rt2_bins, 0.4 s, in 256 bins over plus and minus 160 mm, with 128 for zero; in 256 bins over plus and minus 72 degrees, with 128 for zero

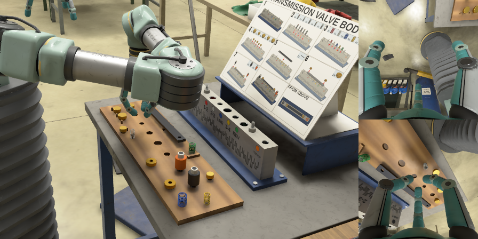R 379 -298 98, 1 0 -100, 11 99 0, 24, tips 0 -20 147, 17 10 147, -17 10 147. L 439 110 281, 0 0 -100, 0 -100 0, 142, tips 0 82 147, 71 -41 147, -71 -41 147. Base. Camera -411 -1007 644, 71 52 -48, 61 -79 4

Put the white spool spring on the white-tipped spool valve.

0 120 132 125 128 128 129 212 128 128 128 128 128 128 128 128 128 128 128 128 128 128 128 0 128 128 128 128 128 128 128 128 128 128 128 128
